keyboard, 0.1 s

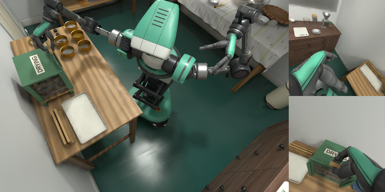R -464 604 621, 12 94 -32, -84 -8 -53, 11, tips 15 32 124, 24 57 126, 6 58 126, -10 43 56, -21 40 53. L 308 459 463, -77 63 -8, -29 -24 93, 96, tips 15 12 123, 21 -106 124, 4 -106 125, -13 -107 122, -28 -104 102. Base. Camera 891, 7 86 50, 100 -8 0

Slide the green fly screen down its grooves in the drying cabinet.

R> f9 x11
